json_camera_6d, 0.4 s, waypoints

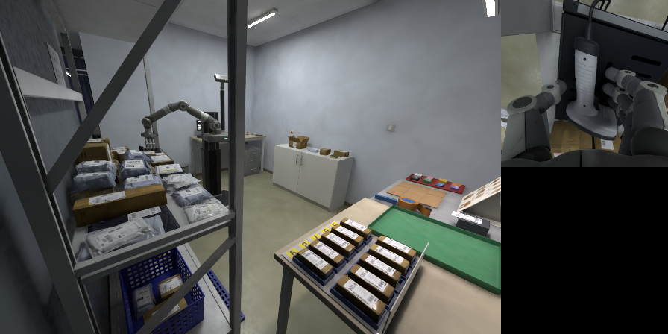R -1080 -200 1934, -7 97 23, 68 21 -70, 67, tips 0 -46 176, 30 45 178, 0 45 178, -30 61 178. Base. Camera 1434, 3 -95 -31
{"arm": {"position": [-1.080, -0.200, 1.934], "rotation": [0.729, -0.103, 0.676, 0.680, 0.215, -0.701], "gripper": 0.067, "thumb": [0.000, -0.046, 0.176], "index": [0.030, 0.045, 0.178], "middle": [0.000, 0.045, 0.178], "ring": [-0.030, 0.061, 0.178]}, "base": [0.000, 0.000, 0.000]}

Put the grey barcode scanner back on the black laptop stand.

{"arm": {"position": [-1.070, -0.259, 1.916], "rotation": [0.729, -0.103, 0.677, 0.680, 0.215, -0.701], "gripper": 0.068, "thumb": [0.000, -0.046, 0.175], "index": [0.030, 0.045, 0.178], "middle": [0.000, 0.045, 0.178], "ring": [-0.030, 0.050, 0.178]}, "base": [0.000, 0.000, -0.001]}
